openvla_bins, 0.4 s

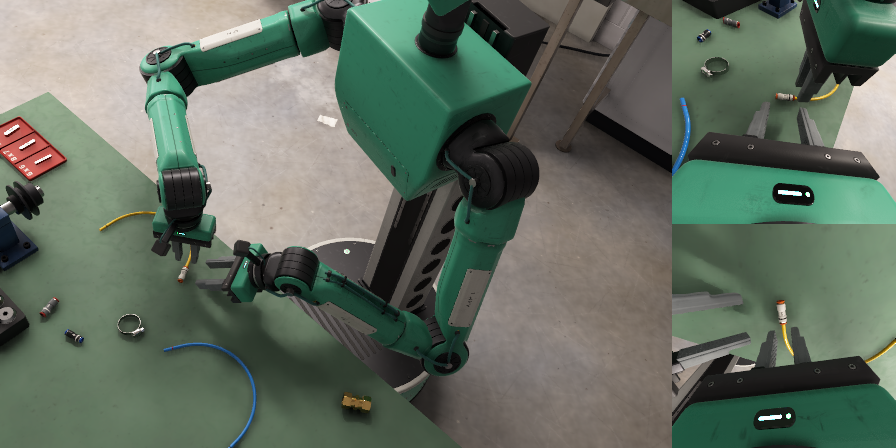R -304 64 1275, -15 61 78, -98 -19 -4, 22. L -256 100 1250, -88 6 47, 27 -74 61, 41. Base. Camera 1117, 15 -61 -78

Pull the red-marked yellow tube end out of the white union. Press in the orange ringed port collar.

131 130 130 126 135 136 50 123 129 129 132 118 124 96 128 128 128
